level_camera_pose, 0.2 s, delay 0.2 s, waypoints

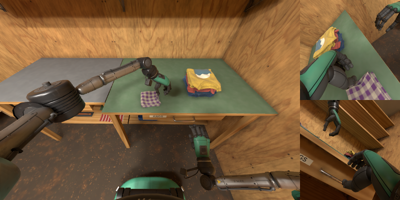R 233 539 252, 1 48 88, 1 -88 48, 45, tips 15 17 124, 21 77 125, 4 77 125, -13 78 121, -27 80 109. L 72 418 442, -1 100 10, -100 -1 -6, 24, tips 15 -27 124, 21 -66 125, 4 -66 125, -13 -66 122, -27 -69 109. Base. Head 0 40. Camera 1294, 0 74 68, 100 0 0
R558635313501548588501412548045t500500500i500500500m500500500r500500500l500500500 L518605361499600510400499494024t500500500i500500500m500500500r500500500l500500500 B500500500 E500500

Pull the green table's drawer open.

R558638318500549587501413549029t501513498i500491499m500494499r500494500l500494500 L510605361498599510400499494024t500501500r500499500l500499500 B499500500
